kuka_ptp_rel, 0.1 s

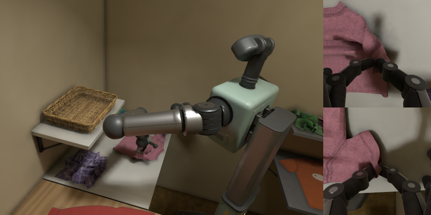R joints 14 1 -8 84 -62 -81 126, 539 -101 831, 19 12 -97, 56 -83 1, 0, tips 0 -11 144, 23 78 145, 0 5 148, -23 78 145. L joints 73 50 -104 114 -58 -24 68, 442 198 896, 14 -12 -98, -19 97 -15, 0, tips 0 6 145, 23 -89 140, 0 -12 146, -23 -78 145. Torso joints 865. Base. Camera -250 872 1833, 56 -64 -53, -69 -71 13

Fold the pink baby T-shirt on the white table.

R: PTP_REL {A1 0.00, A2 -0.06, A3 0.08, A4 0.03, A5 -0.08, A6 -0.07, A7 0.01}
R: GRIP(0.5)
L: PTP_REL {A1 1.17, A2 -0.84, A3 -0.39, A4 0.20, A5 -0.28, A6 0.63, A7 2.68}
L: GRIP(0.5)
